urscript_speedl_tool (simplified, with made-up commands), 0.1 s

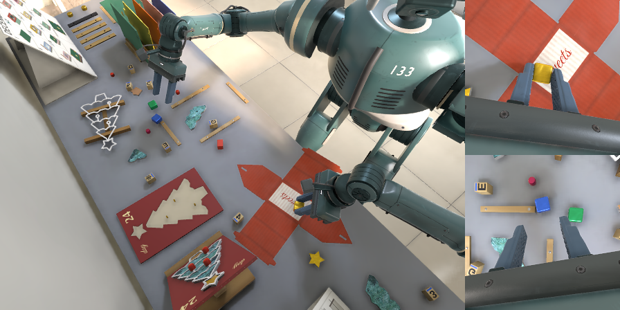R -261 735 653, -32 87 -38, -76 0 65, 46. L 129 765 294, -49 87 12, 24 0 97, 25. Base. Camera 816, -5 86 51, 100 6 0

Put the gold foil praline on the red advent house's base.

right: speedl(in_tool([0.000, 0.000, 0.000, 0.00, 0.00, 0.00]), a=5)
right: rq_move(147)
left: speedl(in_tool([-0.019, 0.000, 0.070, 0.00, 0.00, 0.00]), a=5)
left: rq_move(199)
set_base([0.000, 0.000, 0.00])
